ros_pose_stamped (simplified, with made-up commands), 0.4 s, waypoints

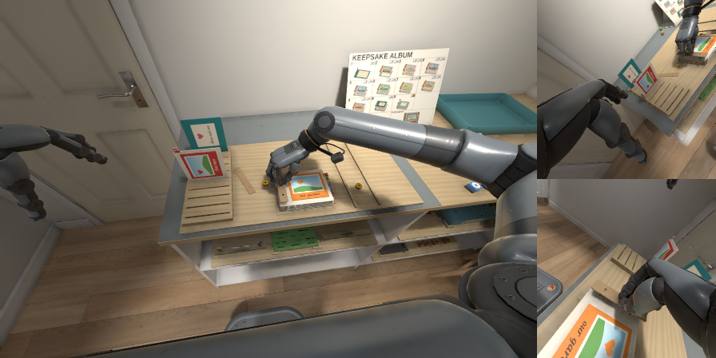R 489 -101 88, -6 10 -99, -1 99 10, 1, tips 16 37 124, 24 49 123, 6 61 127, -14 43 56. L 372 294 307, 0 1 -100, -94 34 0, 96, tips 17 13 122, 29 -106 123, 6 -107 125, -18 -107 121. Base. Head -8 52. Camera 125 -10 573, 61 -9 -79, -14 -99 0
right_pose: {position: {x: 0.4891, y: -0.1011, z: 0.0875}, orientation: {x: 0.007, y: -0.998, z: -0.050, w: 0.031}}
right_gripper: {position: 0.0014}
right_thumb: {thumb_x: 0.0164, thumb_y: 0.0369, thumb_z: 0.1238}
right_index: {index_x: 0.0237, index_y: 0.0492, index_z: 0.1233}
right_middle: {middle_x: 0.0056, middle_y: 0.0606, middle_z: 0.1269}
right_ring: {ring_x: -0.0135, ring_y: 0.0426, ring_z: 0.0564}
left_pose: {position: {x: 0.3724, y: 0.2942, z: 0.3069}, orientation: {x: -0.573, y: 0.820, z: 0.002, w: 0.002}}
left_gripper: {position: 0.0960}
left_thumb: {thumb_x: 0.0169, thumb_y: 0.0127, thumb_z: 0.1219}
left_index: {index_x: 0.0291, index_y: -0.1060, index_z: 0.1235}
left_middle: {middle_x: 0.0056, middle_y: -0.1070, middle_z: 0.1246}
left_ring: {ring_x: -0.0180, ring_y: -0.1070, ring_z: 0.1210}
base: {forward: 0.0000, left: 0.0000, turn_left: 0.000}
head: {pan: -0.139, tilt: 0.906}

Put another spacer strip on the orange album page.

right_pose: {position: {x: 0.4889, y: -0.1009, z: 0.0788}, orientation: {x: 0.007, y: -0.998, z: -0.050, w: 0.031}}
right_gripper: {position: 0.0000}
right_thumb: {thumb_x: 0.0183, thumb_y: 0.0498, thumb_z: 0.1196}
right_index: {index_x: 0.0236, index_y: 0.0483, index_z: 0.1232}
right_middle: {middle_x: 0.0056, middle_y: 0.0507, middle_z: 0.1224}
right_ring: {ring_x: -0.0134, ring_y: 0.0426, ring_z: 0.0563}
left_pose: {position: {x: 0.3724, y: 0.2941, z: 0.3072}, orientation: {x: -0.573, y: 0.820, z: 0.002, w: 0.002}}
left_thumb: {thumb_x: 0.0168, thumb_y: 0.0126, thumb_z: 0.1220}
left_middle: {middle_x: 0.0056, middle_y: -0.1069, middle_z: 0.1246}
